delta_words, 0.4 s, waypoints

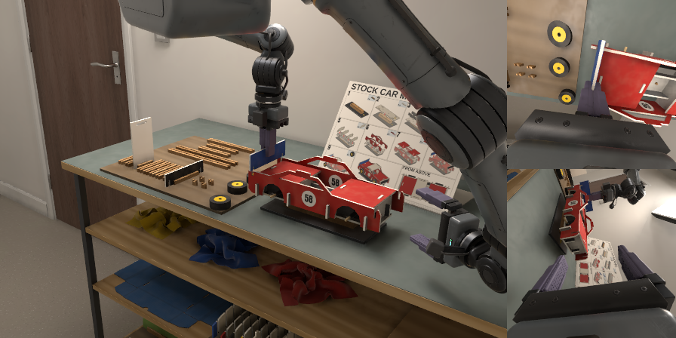R 340 480 965, -40 0 91, 0 -100 0, 94. L 38 465 1318, 0 100 0, 79 0 -61, 4. Base. Camera 610, 0 37 93, 100 0 0

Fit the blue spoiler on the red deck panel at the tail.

R right 0 L down 13 tipaway 0 close 4 B500500500
